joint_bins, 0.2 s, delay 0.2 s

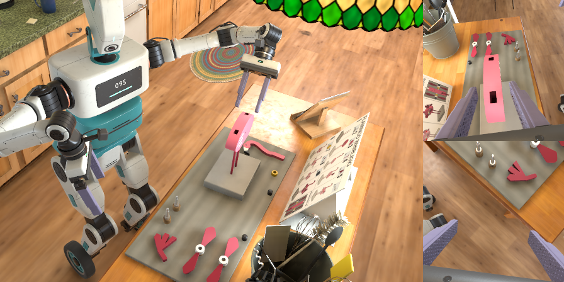R joints 106 68 -75 101 -74 103 -11, 444 -326 198, 17 20 -97, 76 -65 0, 128. L joints 112 53 -83 75 -53 83 -38, 552 213 300, 26 -66 -70, -93 -36 -1, 58. Torso joints 346. Base. Camera 1179 -774 1148, -46 60 -66, 74 67 9

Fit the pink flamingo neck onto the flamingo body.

128 128 128 128 128 128 128 255 128 162 122 177 94 103 181 97 128 128 128 128
